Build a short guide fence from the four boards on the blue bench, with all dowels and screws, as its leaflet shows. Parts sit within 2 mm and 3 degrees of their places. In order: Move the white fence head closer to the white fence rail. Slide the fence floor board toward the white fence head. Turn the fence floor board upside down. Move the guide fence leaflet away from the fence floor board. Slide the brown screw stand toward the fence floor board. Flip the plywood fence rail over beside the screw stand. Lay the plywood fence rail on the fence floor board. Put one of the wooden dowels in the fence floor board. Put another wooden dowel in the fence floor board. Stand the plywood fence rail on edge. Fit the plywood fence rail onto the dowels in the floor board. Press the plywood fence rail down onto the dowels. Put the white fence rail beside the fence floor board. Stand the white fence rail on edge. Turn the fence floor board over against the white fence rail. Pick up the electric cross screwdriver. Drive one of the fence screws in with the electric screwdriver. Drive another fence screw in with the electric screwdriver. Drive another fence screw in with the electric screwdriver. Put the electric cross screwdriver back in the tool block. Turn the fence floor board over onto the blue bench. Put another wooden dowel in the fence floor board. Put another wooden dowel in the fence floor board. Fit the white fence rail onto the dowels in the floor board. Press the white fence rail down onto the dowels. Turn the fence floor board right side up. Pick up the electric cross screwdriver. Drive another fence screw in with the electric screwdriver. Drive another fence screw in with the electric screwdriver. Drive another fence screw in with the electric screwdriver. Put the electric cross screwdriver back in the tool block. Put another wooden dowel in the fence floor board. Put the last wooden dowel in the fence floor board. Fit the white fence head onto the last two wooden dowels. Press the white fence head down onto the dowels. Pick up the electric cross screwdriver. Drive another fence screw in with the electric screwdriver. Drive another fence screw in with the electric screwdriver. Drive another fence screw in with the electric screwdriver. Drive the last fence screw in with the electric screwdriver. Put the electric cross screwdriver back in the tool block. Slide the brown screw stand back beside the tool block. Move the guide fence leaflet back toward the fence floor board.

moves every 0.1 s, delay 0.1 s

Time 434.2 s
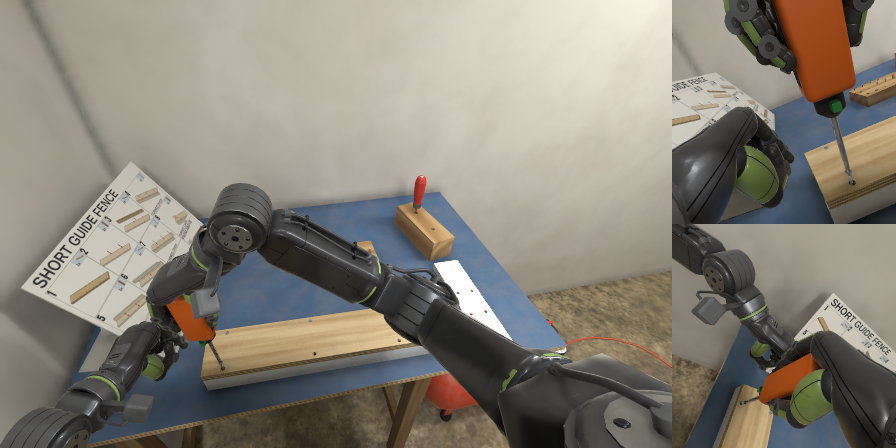C539 R444606319498600502400498497035t511521624i522570625m505572625r488573621l472568609e531600323 L427635328526583549516546413000t521456580i517452624m506456575r490460566l478462559e406623210

hold
R502513501
R502514500
hold
hold
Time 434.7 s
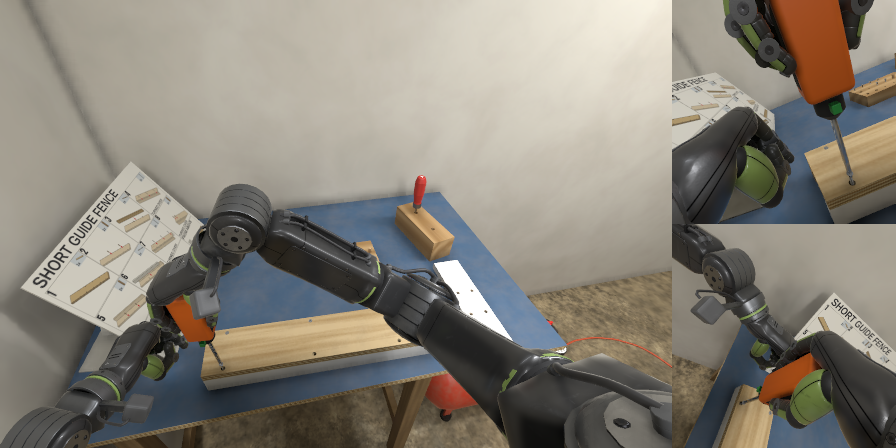C539 R444606319498600502400498497035t511521624i523571625m505572625r488574622l472568609e531600323 L427635328526583549516546413000t521456580i517452624m506456575r490460566l478462559e406623210

hold
R502513501
R503514501
hold
hold
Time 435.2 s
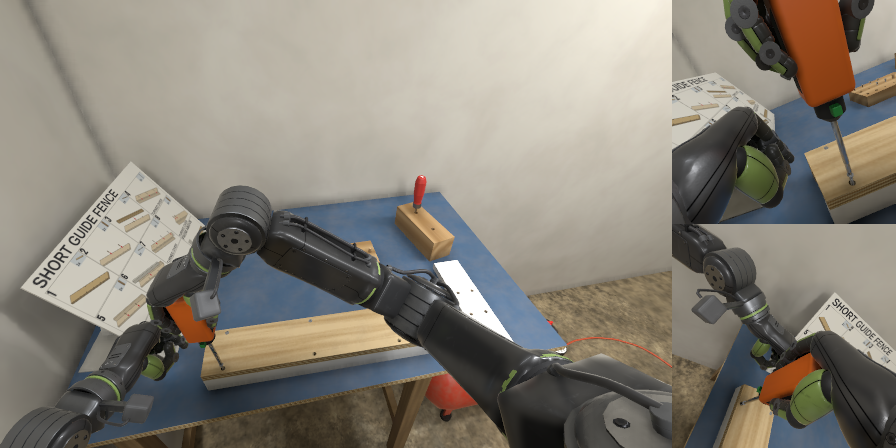C539 R444607319498600502400498497035t511521624i523571625m505573625r488574622l472568609e532600323 L427635328526583549516546413000t521456580i517452624m506456575r490460566l478462559e406623210

R502513501
R502514501
hold
hold
hold
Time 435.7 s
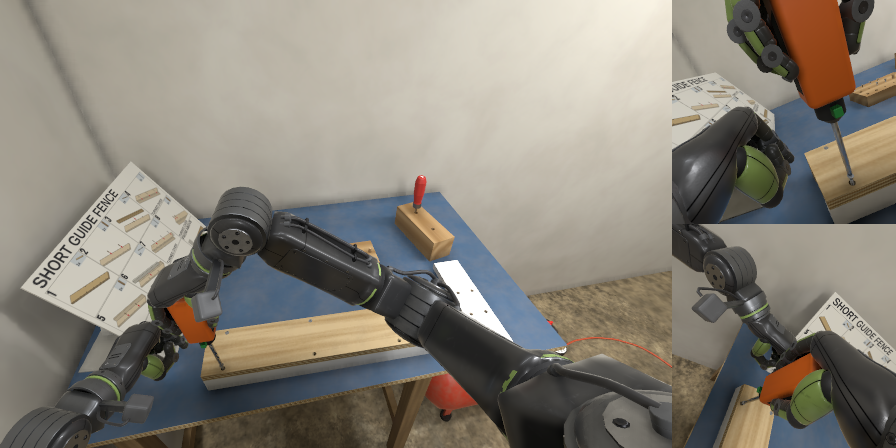C539 R444607319498600502400498497035t510521624i523570625m505573625r488575622l472568609e532601323 L427635328526583549516546413000t521456580i517452624m506456575r490460566l478462559e406623210

R502514501r500492498
hold
hold
R503514500r499493499
hold
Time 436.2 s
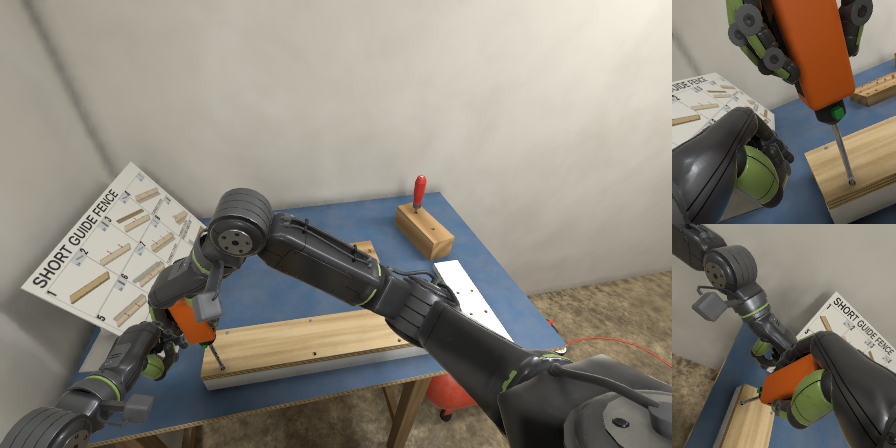C539 R444608320498600502400498496035t508521623i523570625m505573625r489576622l472568609e532601322 L427635328526583549516546413000t521456580i517452624m506456575r490460566l478462559e406623210

hold
R502514501
hold
R502514500
hold
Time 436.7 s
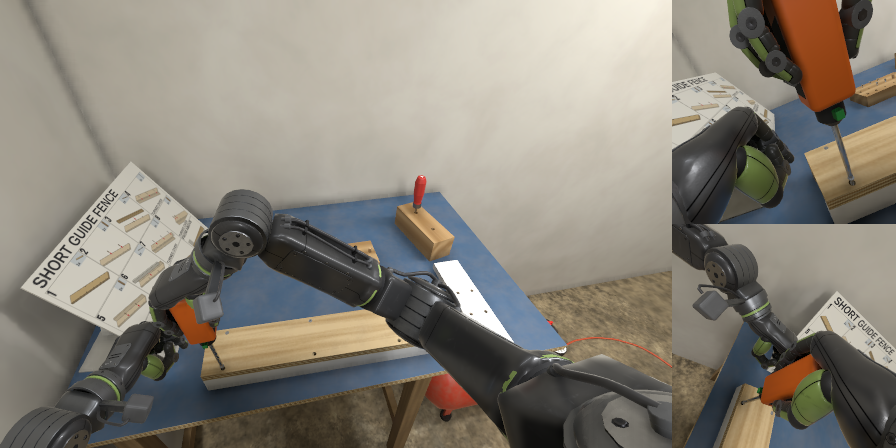C539 R444608320498600502400498496035t507521623i523569625m505573625r488576622l472568609e532601322 L427635328526583549516546413000t521456580i517452624m506456575r490460566l478462559e406623210

hold
R502514501
hold
hold
R503514500
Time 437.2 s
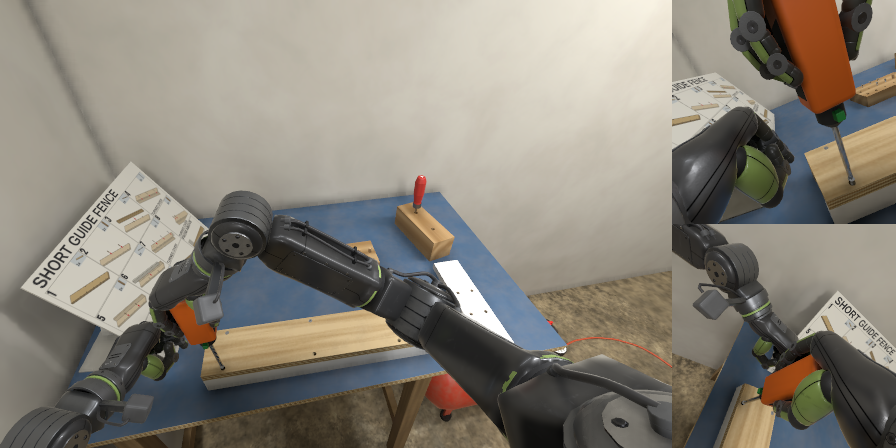C539 R444609320498600502400498496035t506521623i523569625m505573625r488577622l472568609e532601322 L427635328526583549516546413000t521456580i517452624m506456575r490460566l478462559e406623210

hold
R502514501
R502514501
hold
hold
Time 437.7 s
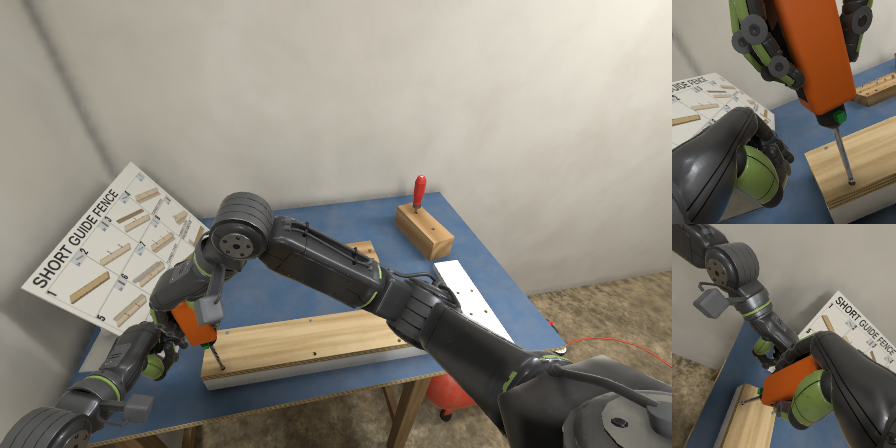C539 R444609320498600502400498496035t505521623i523568625m505573625r488577622l472568609e532602322 L427635328526583549516546413000t521456580i517452624m506456575r490460566l478462559e406623210

R502514501
hold
hold
R502514500
hold
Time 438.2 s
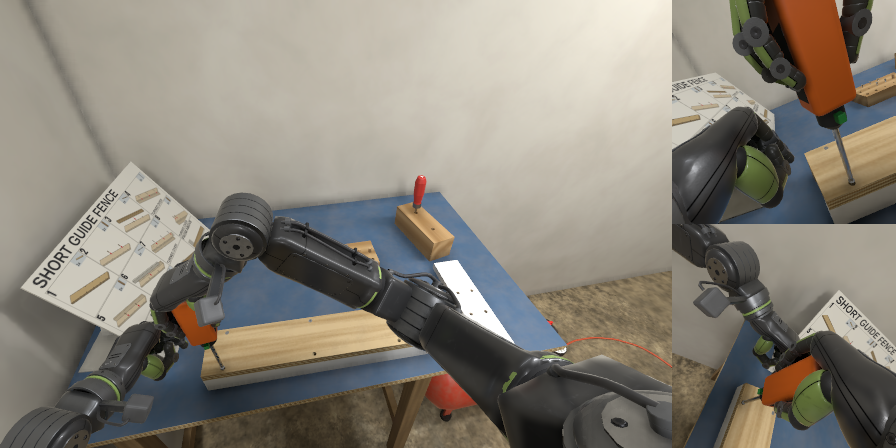C539 R444610320498600502400498496035t504521623i523568625m505572625r488577622l472568609e532602322 L427635328526583549516546413000t521456580i517452624m506456575r490460566l478462559e406623210

R503514500
hold
R502514501
R502514501i497477491r500493499
hold
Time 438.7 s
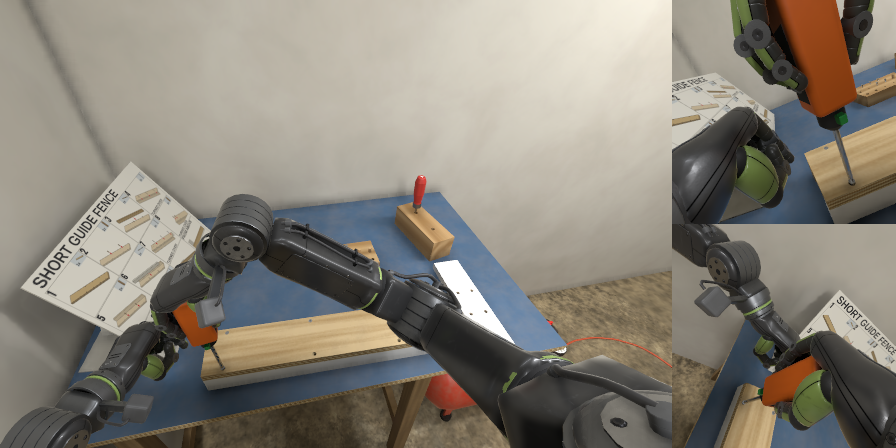C539 R444610320498600502400498496034t503520623i523567625m505572625r488577622l472568609e532602322 L427635328526583549516546413000t521456580i517452624m506456575r490460566l478462559e406623210

R502514500
hold
R502514501
hold
hold
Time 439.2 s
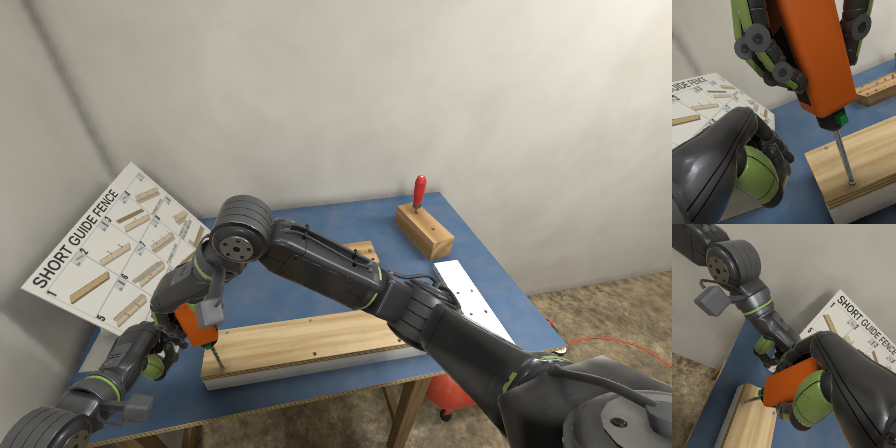C539 R444610320498600502400498496034t502520622i521566624m505572625r488578622l472568609e532602322 L427635328526583549516546413000t521456580i517452624m506456575r490460566l478462559e406623210

R502514500
hold
hold
hold
R503514501
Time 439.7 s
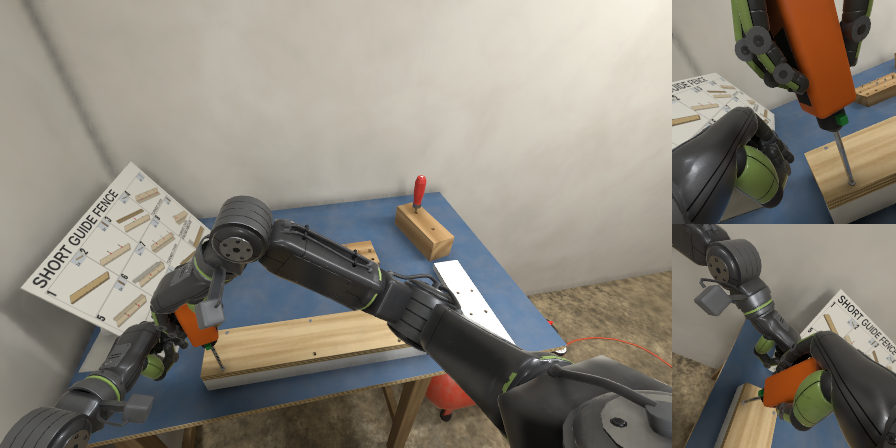C539 R444611319498600502400498496034t501520622i521566624m505572625r488578622l472568609e532602322 L427635328526583549516546413000t521456580i517452624m506456575r490460566l478462559e406623210

hold
hold
R502514500
hold
hold
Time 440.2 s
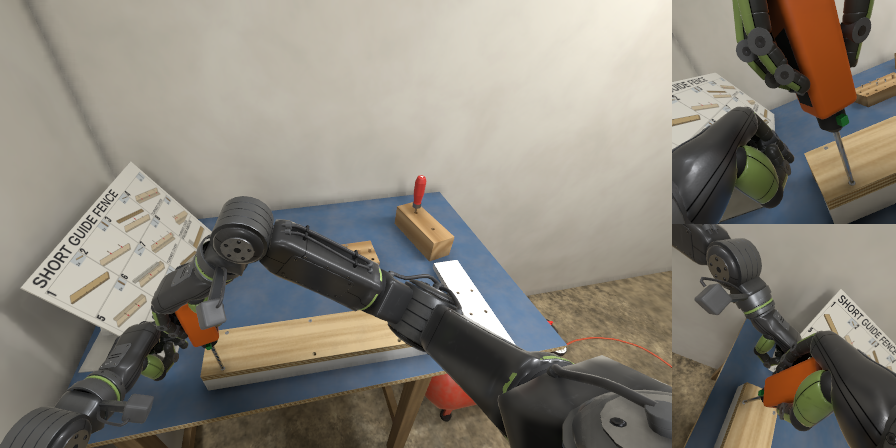C539 R444611320498600502400498496034t500520622i521566624m505572625r488578622l472568609e533602322 L427635328526583549516546413000t521456580i517452624m506456575r490460566l478462559e406623210

R502514501
hold
hold
R502514500
hold
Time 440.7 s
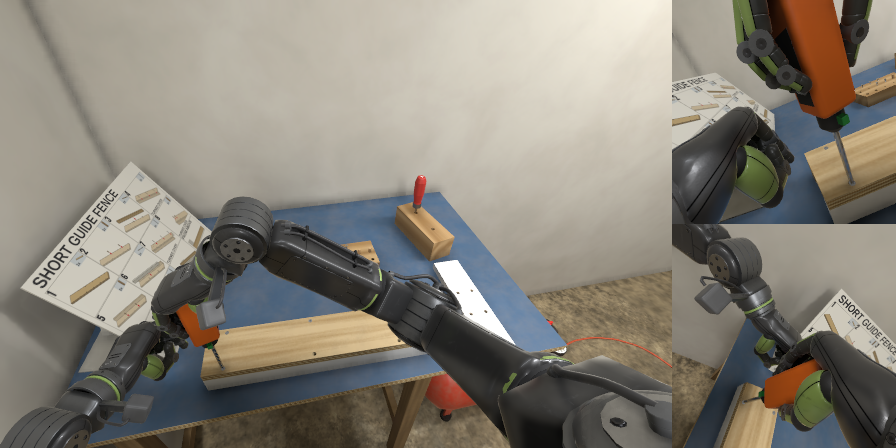C539 R444611320498600503400498495033t498519622i521564623m506571624r489579622l472568609e533602322 L427635328526583549516546413000t521456580i517452624m506456575r490460566l478462559e406623210

hold
Rt522551479r499493499
R503512500
R503508500
R502502500
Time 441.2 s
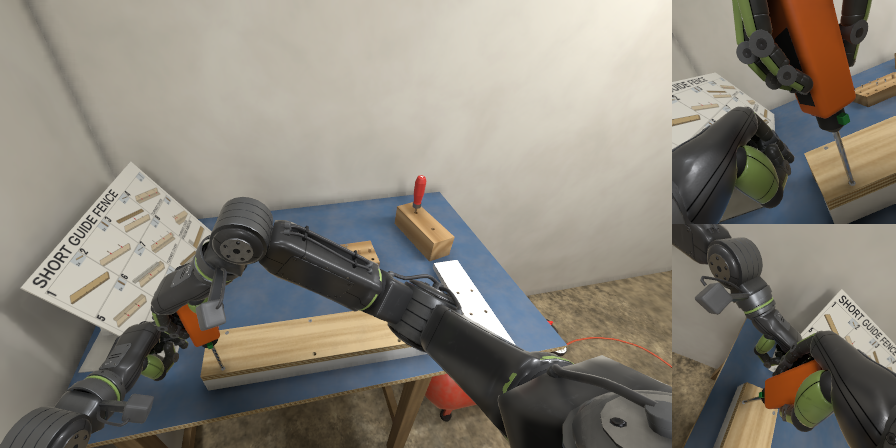C539 R444611319498600503400498495033t496519621i521563623m506571624r488579622l472568609e533602322 L427635328526583549516546413000t521456580i517452624m506456575r490460566l478462559e406623210

R502496500
R502488500
R502479499t517550479i499478491
R502477498t512549479i499474490r501494499
R501486498t510549478
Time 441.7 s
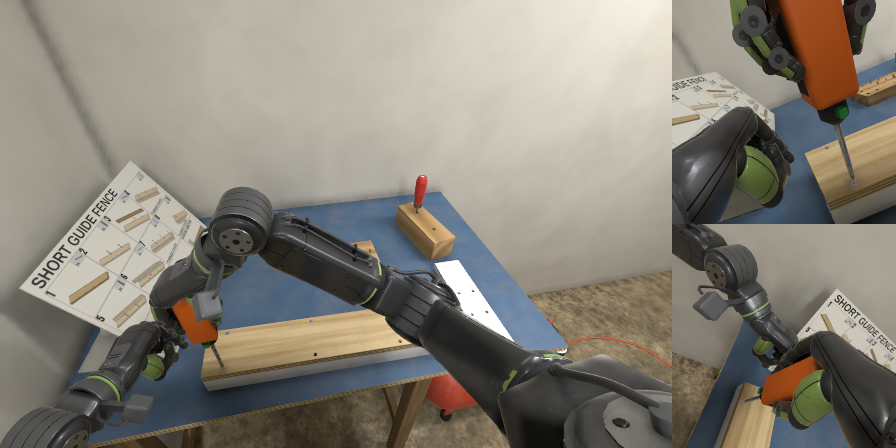C539 R445608319499600501400499497035t506520623i521568625m505572625r487577622l472568609e532600322 L427635327526583549516546413000t521456580i517452624m506456575r490460566l478462559e407623209

Rt509549479
hold
Rt509548479
R504497503500501500500
R511497513500503500500t509548479m500484494
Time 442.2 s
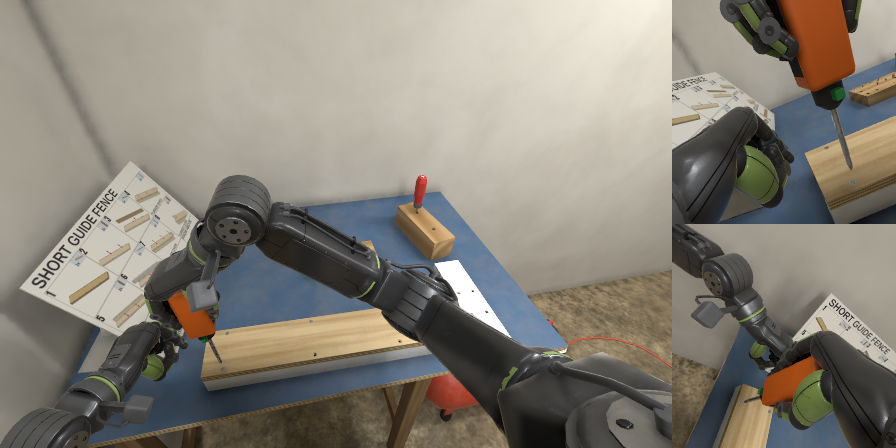C539 R445604319499600501400499497035t503520623i522567625m505572625r488577622l472568609e531598323 L427635327526583549516546413000t521456580i517452624m506456575r490460566l478462559e407623209

R519497526500505500500
R526498536500507500500
R529497542500508500500t509548480i498476490r501493499
R530497544500508500500
R530496544500509500500
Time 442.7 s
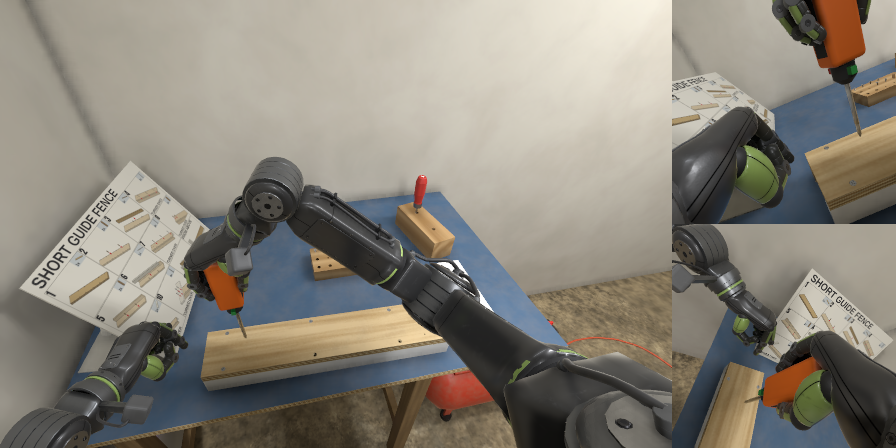C539 R455603334499600501400499508034t500521622i522566625m505572625r488578622l472568609e540597325 L427635327526583549516546413000t521456580i517452624m506456575r490460566l478462559e407623209

R530496543500509500500
R530496543500509500500
R530497543500509500500
R530497543500509500500
R530496543500508500500
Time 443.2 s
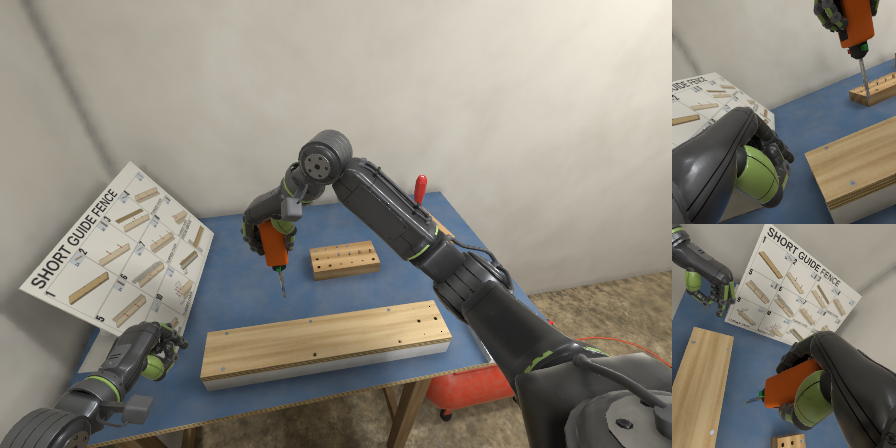C539 R470603358499600499403499524033t497520622i521565624m505571625r489578622l472568609e552594327 L427635327526583549516546413000t521456580i517452624m506456575r490460566l478462559e407623209

R530496543501508500500
R529496542501509499500
R529496542500509499500
R529496543500509500500
R529500542501508500500
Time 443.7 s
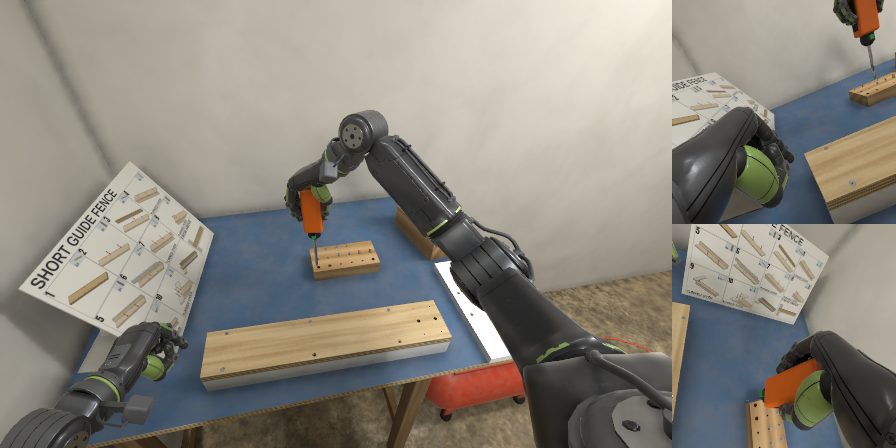C539 R486602382500600499408501539033t497520622i521565624m505571625r489578622l472568609e557588329 L427635327526583549516546413000t521456580i517452624m506456575r490460566l478462559e407623209

R527507539501507500500
R522514532501506500500
R513520519
R506518508
R501509501
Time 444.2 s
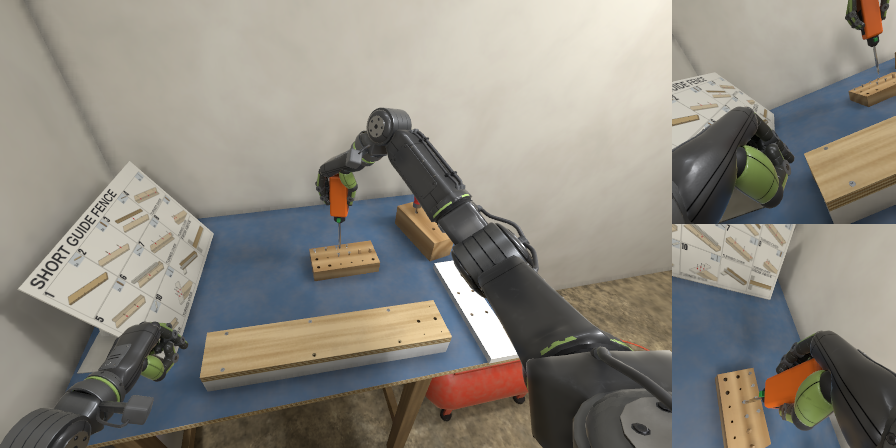C539 R498607401499600498413500550033t497520622i521565624m505571625r489578622l472568609e557584331 L427635327526583549516546413000t521456580i517452624m506456575r490460566l478462559e407623208

Rt512548480i499478491m500485495r500493499
hold
hold
R500498498
hold
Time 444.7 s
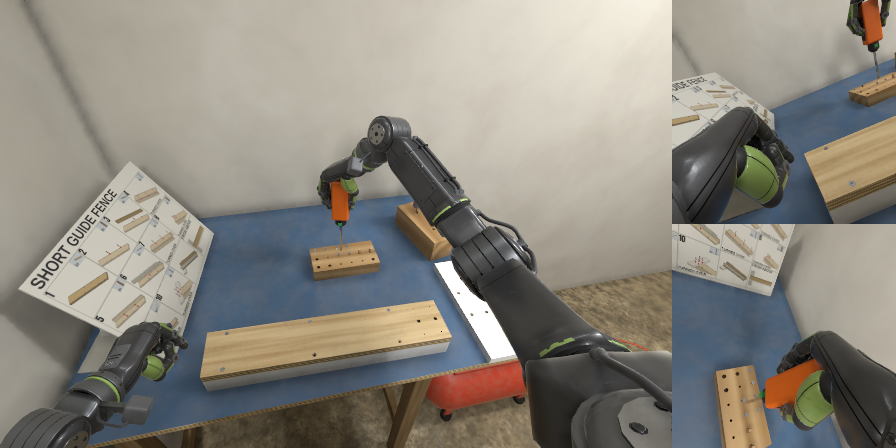C539 R499612402500600499413500549033t496520622i520565624m505571625r488579622l472568609e557585331 L427635327526583549516546413000t521456580i517452624m506456575r490460566l478462559e407623209

R499498498
hold
R499497497
hold
hold
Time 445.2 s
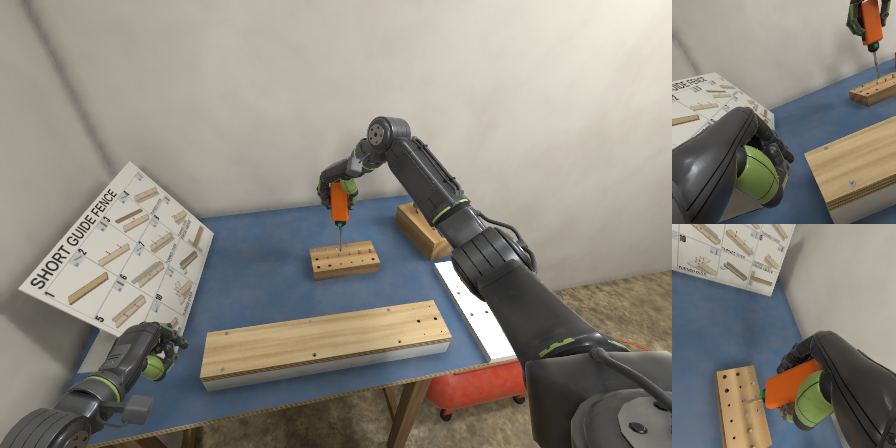C539 R499612402500600499413500549033t496520622i520565624m505571625r488579622l472568609e557585331 L427635327526583549516546413000t521456580i517452624m506456575r490460566l478462559e407623209

R498498494503500500500
R496498489506500501500
R497497490505500501500
hold
hold
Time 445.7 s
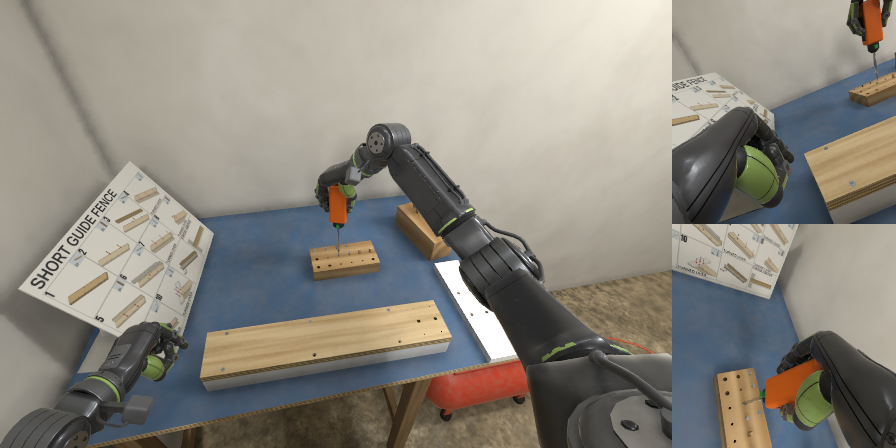C539 R498612399499600505413496549033t496520622i520565624m505571625r488579622l472568609e560588329 L427635327526583549516546413000t521456580i517452624m506456575r490460566l478462559e407623209

hold
hold
hold
R500501499
R500505500
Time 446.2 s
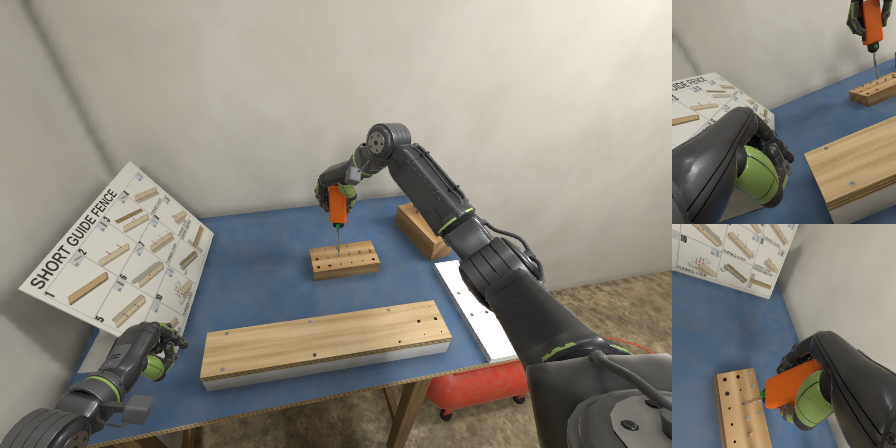C539 R498612399499600504413497549033t496520622i520565624m505571625r488579622l472568609e560588329 L427635327526583549516546413000t521456580i517452624m506456575r490460566l478462559e407623209

R500506500
R500505499
R500504498
R500505498
R501505499500500499500
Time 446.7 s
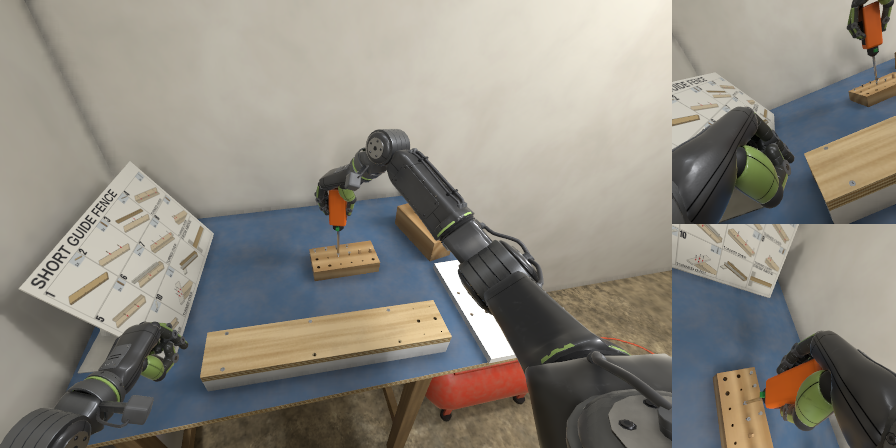C539 R498615400498600505413496549033t496520621i520565624m505571625r488579622l472568609e560589329 L427635327526583549516546413000t521456580i517452624m506456575r490460566l478462559e407623209

hold
Rt515548481r499493499
R500503498
hold
hold
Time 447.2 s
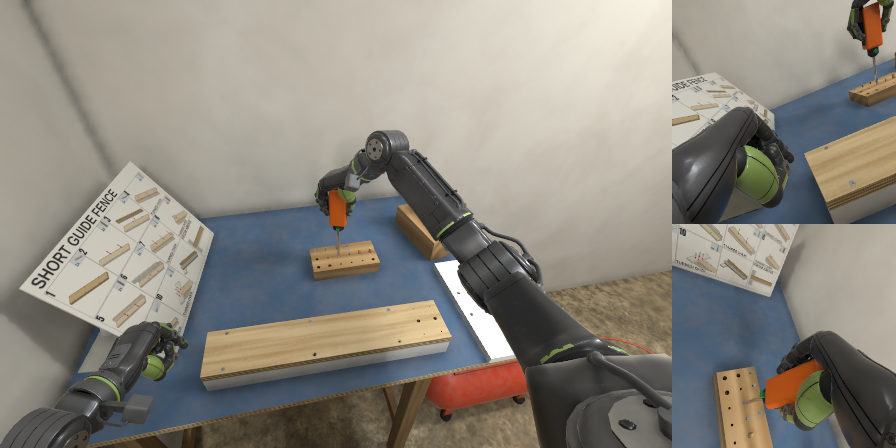C539 R497615400499600506413496549033t495520621i520564624m505571624r487579621l472568609e560589329 L427635327526583549516546413000t521456580i517452624m506456575r490460566l478462559e407623209

hold
hold
hold
hold
hold
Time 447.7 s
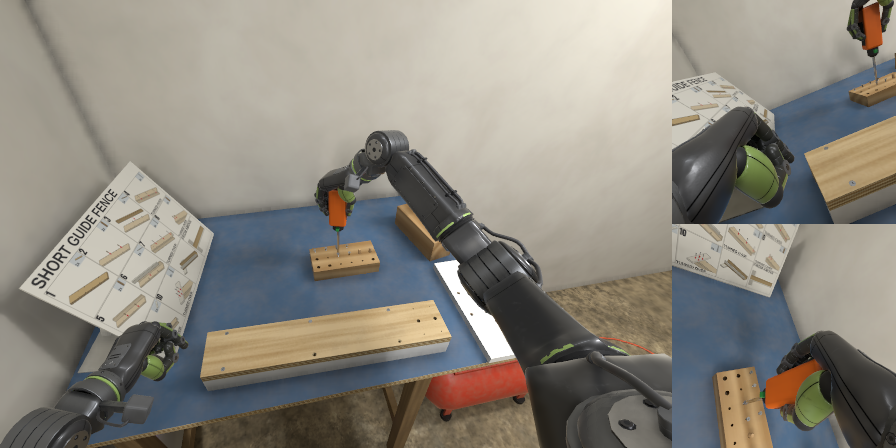C539 R497615400499600506413496549033t495520621i520564624m505571624r487579621l472568609e560590329 L427635327526583549516546413000t521456580i517452624m506456575r490460566l478462559e407623209

R501500498
R501496498
R501493499
R500489499
R500485498
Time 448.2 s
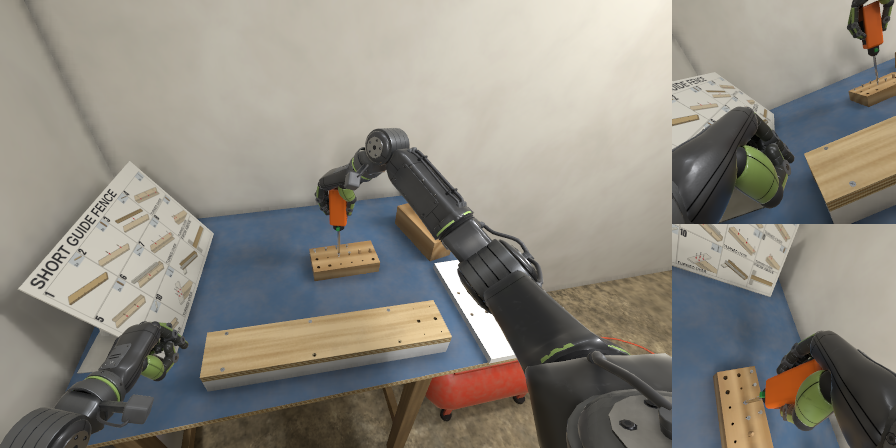C539 R498614400499600505413497549033t496520621i520564624m505571624r487579621l472568609e560589328 L427635327526583549516546413000t521456580i517452624m506456575r490460566l478462559e407623209

R500483497
R500482498
R500483499
R500483499
R500484498
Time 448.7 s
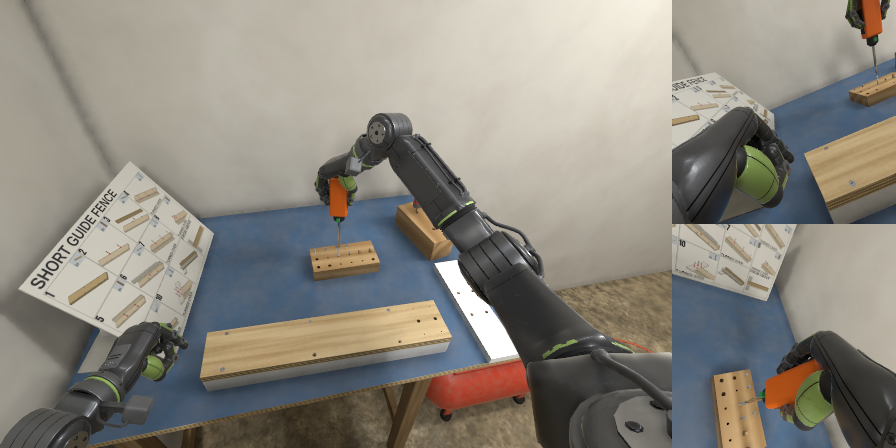C539 R498606400499600505413497549033t496520621i520564624m505571624r487579621l472568609e559586330 L427635327526583549516546413000t521456580i517452624m506456575r490460566l478462559e407623209

R499489498
hold
hold
hold
R500485493
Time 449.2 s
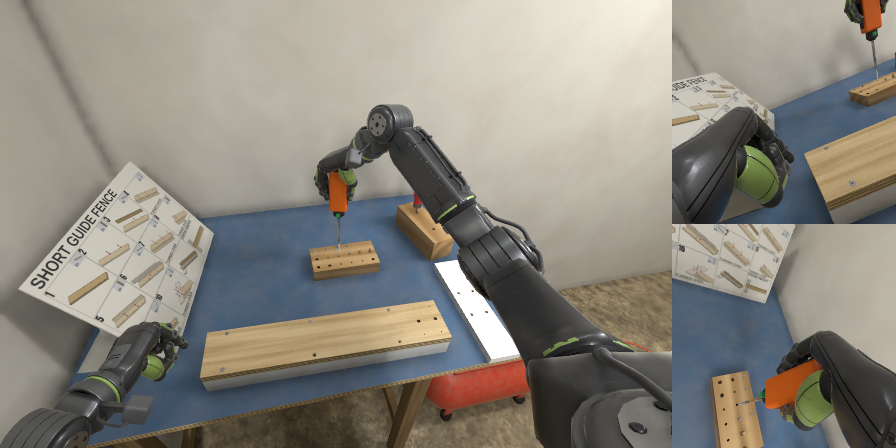C539 R498603400499600505413497549033t496520621i520564624m505571624r487579621l472568609e559584330 L427635327526583549516546413000t521456580i517452624m506456575r490460566l478462559e407623209

R499474485
R496474470501496500500
R494483455500492500500
R493491447499489500500
R493496446499488499500
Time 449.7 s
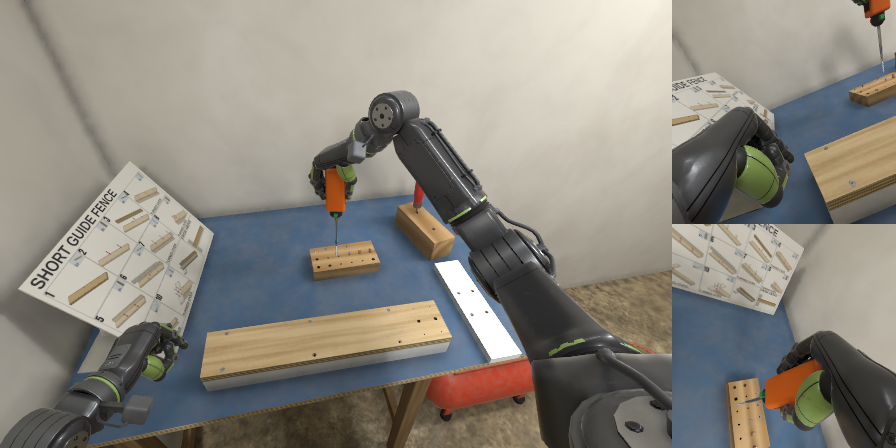C539 R496594386498600505410496543033t496520621i520564624m505571624r487579621l472568609e563585329 L427635327526583549516546413000t521456580i517452624m506456575r490460566l478462559e407623209

R493499445499488499500
R493499445499488500500
R493499445499488500500
R493498445499487499500
R492498445499487499500
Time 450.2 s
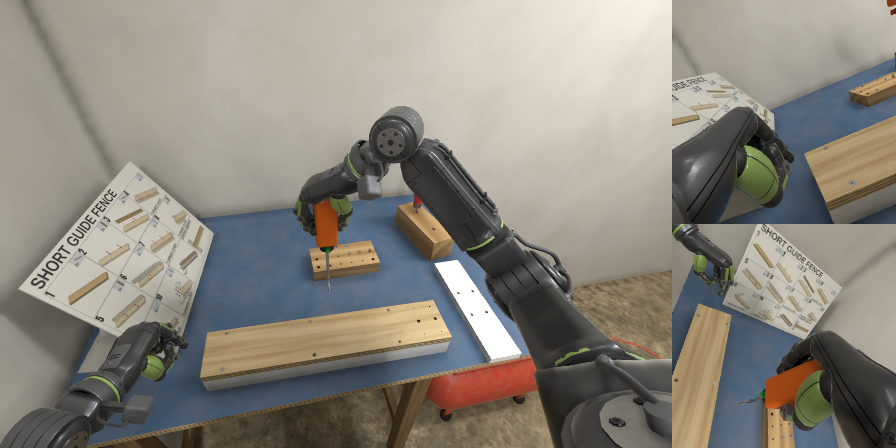C539 R493594357498600504402497522033t496520621i520564624m505571624r487579621l472568609e569591325 L427635327526583549516546413000t521456580i517452624m506456575r490460566l478462559e407623209

R492499445499488500500
R492500445499488500500
R493502448499489500500
R495509460499493500500
R497514475
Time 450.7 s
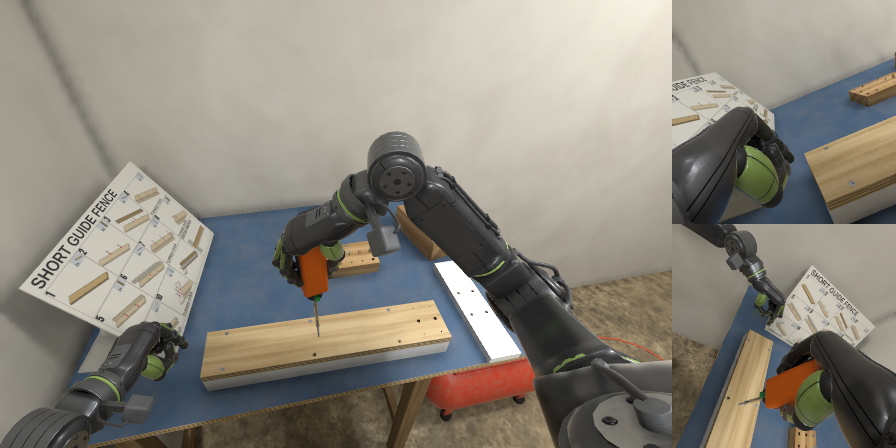C539 R489595329498600503400497501033t496520621i520564624m505571624r487579621l472568609e570595323 L427635327526583549516546413000t521456580i517452624m506456575r490460566l478462559e407623209

R499510488
hold
hold
hold
hold
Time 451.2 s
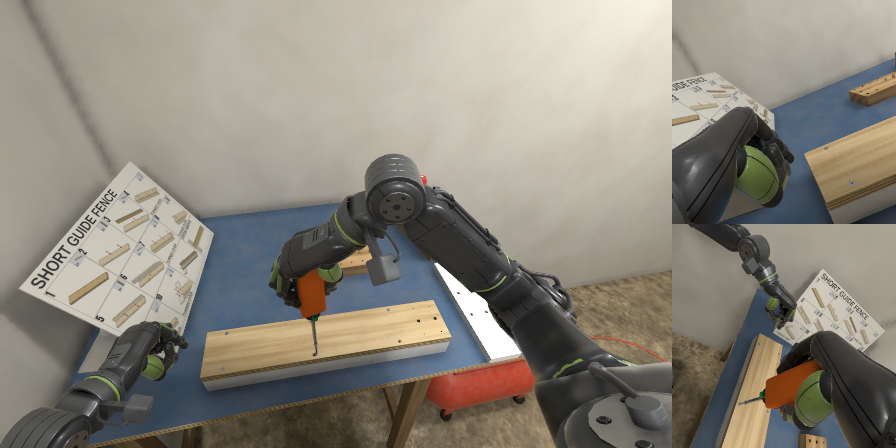C539 R489599325498600502400498500033t496520621i520564624m505571624r487579621l472568609e571598320 L427635327526583549516546413000t521456580i517452624m506456575r490460566l478462559e407623209

R497500500
R495502501
hold
R499499500
hold
hold
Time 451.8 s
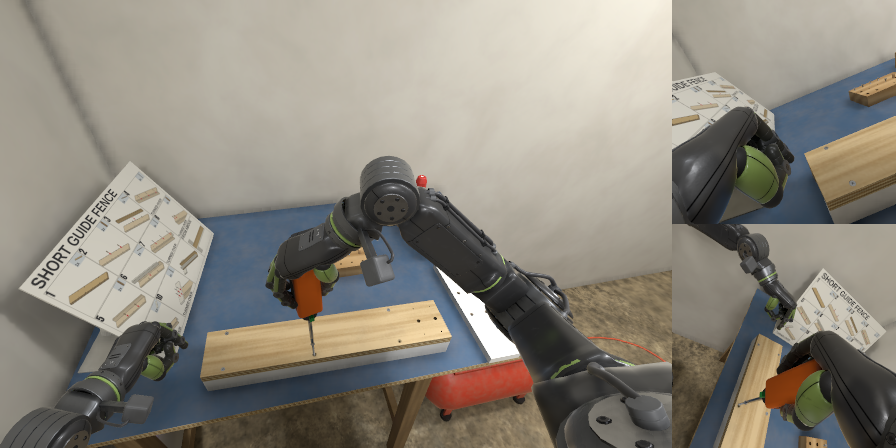C539 R487600325497600502400497500033t496520621i520564624m505571624r487579621l472568609e570599320 L427635327526583549516546413000t521456580i517452624m506456575r490460566l478462559e407623209

hold
hold
R501498499
R501498500
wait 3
R500499498
R500501498
R500503499
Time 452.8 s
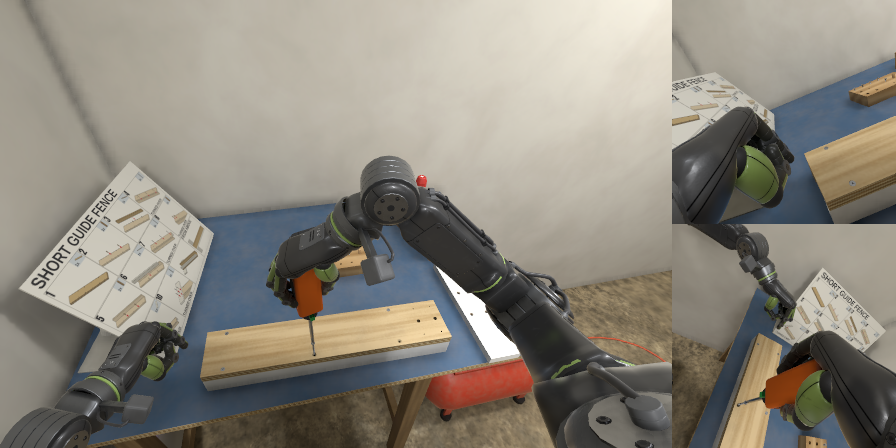C539 R487600326497600502400497500033t496520621i520564624m505571624r487579621l472568609e570599320 L427635327526583549516546413000t521456580i517452624m506456575r490460566l478462559e407623209

R501503499
R501503499
R500503499
R500503499t516548481m499485495r500494500
R500503498
